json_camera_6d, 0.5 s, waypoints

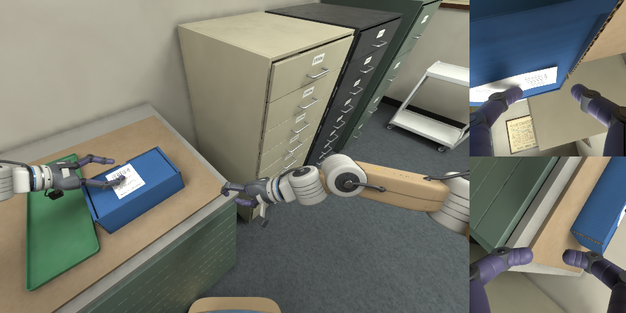R -15 123 555, -74 25 62, -64 -54 -54, 29, tips 0 -23 130, 0 23 131. L -369 40 570, 52 -6 85, -66 -67 35, 54, tips 0 34 146, 0 -36 147. Base. Head 0 46. Camera 554, 0 -70 -72
{"right": {"position": [-0.015, 0.123, 0.555], "rotation": [-0.197, 0.801, -0.565, -0.641, -0.542, -0.544], "gripper": 0.029, "thumb": [0.000, -0.023, 0.130], "index": [0.000, 0.023, 0.131]}, "left": {"position": [-0.369, 0.040, 0.570], "rotation": [-0.546, 0.744, 0.386, -0.659, -0.665, 0.350], "gripper": 0.054, "thumb": [0.000, 0.034, 0.146], "index": [0.000, -0.036, 0.147]}, "base": [0.000, 0.000, 0.000], "head": [-0.001, 0.800]}

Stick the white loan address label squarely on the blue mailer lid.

{"right": {"position": [-0.015, 0.123, 0.554], "rotation": [-0.197, 0.801, -0.565, -0.641, -0.542, -0.544], "gripper": 0.030, "thumb": [0.000, -0.023, 0.130], "index": [0.000, 0.023, 0.131]}, "left": {"position": [-0.339, 0.059, 0.552], "rotation": [-0.519, 0.771, 0.369, -0.643, -0.637, 0.426], "gripper": 0.055, "thumb": [0.000, 0.035, 0.146], "index": [0.000, -0.036, 0.147]}, "base": [0.000, 0.000, 0.000], "head": [-0.004, 0.798]}
